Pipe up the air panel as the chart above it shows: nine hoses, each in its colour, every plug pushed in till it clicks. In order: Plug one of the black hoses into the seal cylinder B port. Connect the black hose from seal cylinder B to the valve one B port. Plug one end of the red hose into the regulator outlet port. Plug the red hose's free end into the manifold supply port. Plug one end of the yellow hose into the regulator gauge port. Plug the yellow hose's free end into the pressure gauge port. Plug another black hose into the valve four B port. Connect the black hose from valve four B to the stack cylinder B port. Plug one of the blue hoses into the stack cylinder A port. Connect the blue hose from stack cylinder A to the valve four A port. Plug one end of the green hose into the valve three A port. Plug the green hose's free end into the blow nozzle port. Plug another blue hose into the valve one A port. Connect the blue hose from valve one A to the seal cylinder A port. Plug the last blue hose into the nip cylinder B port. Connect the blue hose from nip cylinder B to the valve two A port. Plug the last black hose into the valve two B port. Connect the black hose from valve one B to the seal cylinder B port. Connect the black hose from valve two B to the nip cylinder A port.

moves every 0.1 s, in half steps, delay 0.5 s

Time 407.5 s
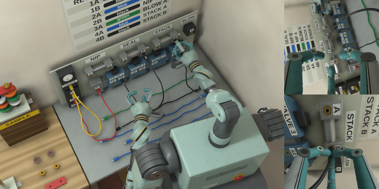C560 R542886553453502588550418528006t500488633i508506633m490505633e603889440 L498877477500521598534592480041t500529633i524486633m476485632e489896357

Rt500495500i507504501m493504501
hold
hold
Rt500501500
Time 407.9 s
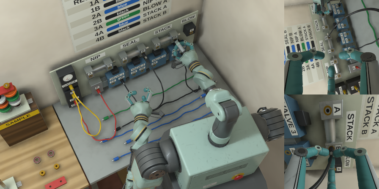C560 R542886553453502588550418528012t500484631i511507630m488507630e603889439 L498877477500521598534592480041t500529633i524486633m476485632e489895357

Rm501500500
hold
hold
hold
R501498496
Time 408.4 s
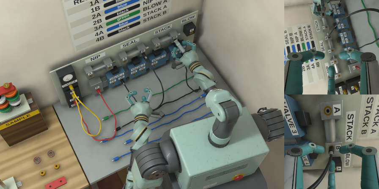C560 R542886553453502588550418528043t500471633i525515632m474515632e603889439 L498877477500521598534592480041t500529633i524486633m476485632e489895356

R504498493
R507498485
R516496471
R523494455
R536488436
R543482419498500499500
R549478409494502498500e553524429
R551478401491500495500e558520426
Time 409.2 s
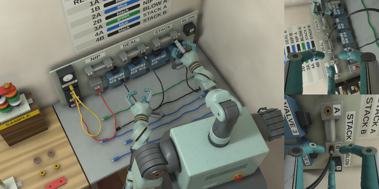C560 R543886552453502588550418528042t500471633i525515632m475515632e604890438 L498877477500521598534592480041t500529633i524486633m476485632e489895357

R554478400487500494500e557516428
R554480400486500491500e554512429
R550480403486500491500e551508434
R547482408486500491500e547504440
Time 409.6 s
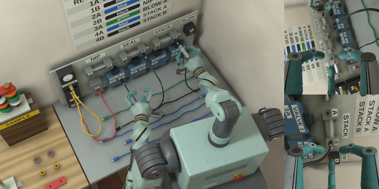C560 R548885542453503588549418529042t500471633i525515632m475515632e609893430 L498877477500521598534592480041t500529633i524486633m476485632e489895356

R539484424489500494500
R531486443491500495500
hold
R507494483
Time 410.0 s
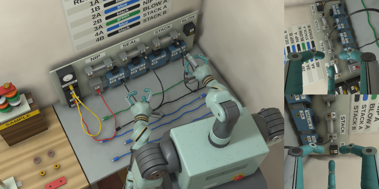C560 R557882526454511588546418534042t500471633i525515632m475515632e618896418 L498877477500521598534592480041t500529633i524486633m476485632e489895357

R502496494
hold
hold
hold
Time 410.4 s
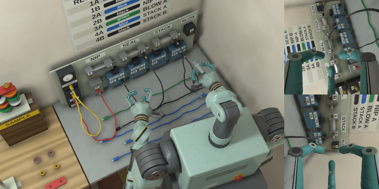C560 R563880514454518587543419539042t500471633i525515632m475515632e624896409 L498877477500521598534592480041t500529633i524486633m476485632e489895357

B498500495
B494498482
B488497463
B482495446
B479495438
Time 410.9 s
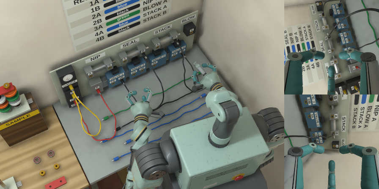C560 R563880513454519587543419540042t500471633i525515632m475515632e625896408 L498877477500521598534592480041t500529633i524486633m476485632e489895357

B479495440
B483496450
B489497467
hold
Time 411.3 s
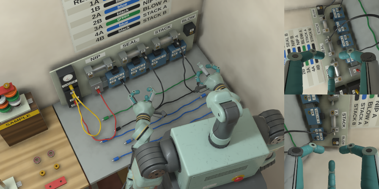C560 R570880512459519589545419538042t500471633i525515632m475515632e628896403 L503878478504521598533592479041t500529633i524486633m476485632e490895358

hold
hold
hold
hold
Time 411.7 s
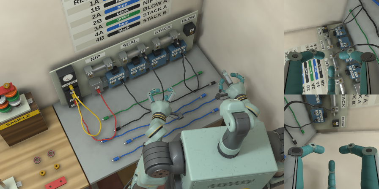C560 R595879501472518594550419531042t500471633i525515632m475515632e636896385 L524877478518521596529592475041t500529633i524486633m476485632e492895363

hold
hold
hold
hold
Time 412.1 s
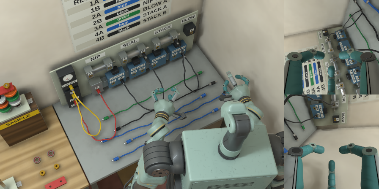C560 R600880499475519595551419529042t500471633i525515632m475515632e637896383 L528877479522521595529592473041t500529633i524486633m476485632e492896364

R496504502496498498500
R494512501493496493500
R490524503487492487500
R484536505481488482500
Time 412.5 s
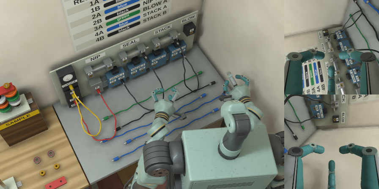C560 R601879499476518595551419529042t500471633i525515632m475515632e637896382 L528877478522521595529592473041t500529633i524486633m476485632e492895364

R477548510476484476500
R473558512470480471500
R473560514466478469500 L500498498
R473556514462478469500
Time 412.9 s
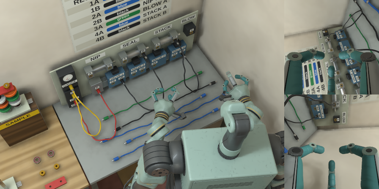C560 R600880500475520595550419531042t500471633i525515632m475515632e637896383 L528877479522521595529592473041t500529633i524486633m476485632e492895364

R477548512460480471500
R479540510460482473500
R481532508458482472500
R483530509458482472500
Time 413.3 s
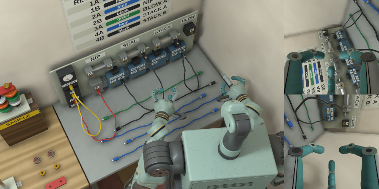C560 R597888501471534589538418543042t500471633i525515632m475515632e641895390 L528877479522521595529592473041t500529633i524486633m476485632e492895364

R483526509458482472500
R483528509458484472500
R483528509458484472500
R481530508458482472500
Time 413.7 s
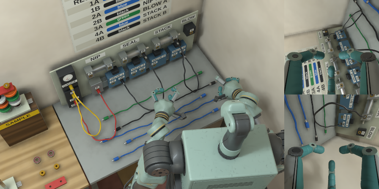C560 R593898503469557577518425563042t500471633i525515632m475515632e643892402 L528877479522521595529592473041t500529633i524486633m476485632e492895364

R481534510458480472500
R479538512460478473500
R477546514462476473500
R475552516464472475500
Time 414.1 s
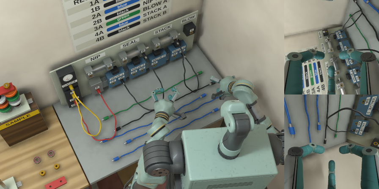C560 R590903504472574561503437578042t500471633i525515632m475515632e640888416 L528877479522521595529592473041t500529633i524486633m476485632e492895364

R472556518466470475500
R470558520466470477500
R472554518470472477500
R475548516474474480500
